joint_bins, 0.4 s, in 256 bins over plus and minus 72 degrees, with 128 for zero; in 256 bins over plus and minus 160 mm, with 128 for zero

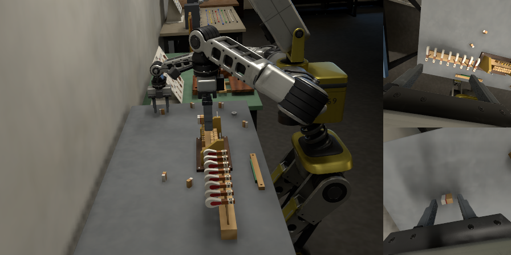R joints 87 46 -105 43 -79 77 -97, 547 -466 806, 0 0 -100, -100 -4 0, 48. L joints 149 65 -116 111 -57 108 -134, 331 300 1103, 0 0 -100, 0 -100 0, 110. Torso joints 339. Base. Camera 341 1230 1522, 3 -90 -43, -100 -1 -6

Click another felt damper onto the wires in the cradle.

127 127 128 127 128 127 127 111 128 128 128 128 128 128 128 255 128 128 128 128
